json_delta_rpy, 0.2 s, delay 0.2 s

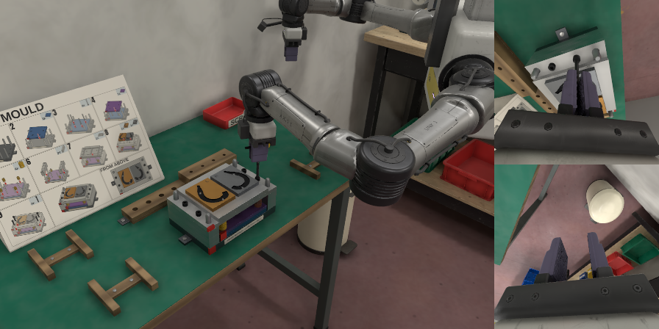R 521 -217 187, 0 0 -100, 27 -96 0, 31. L 506 368 155, 1 1 -100, -47 88 0, 6. Base. Camera 321 1276 754, 19 -81 -56, -97 -23 1

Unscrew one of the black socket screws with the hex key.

{"left": {"grip": 0.00}}
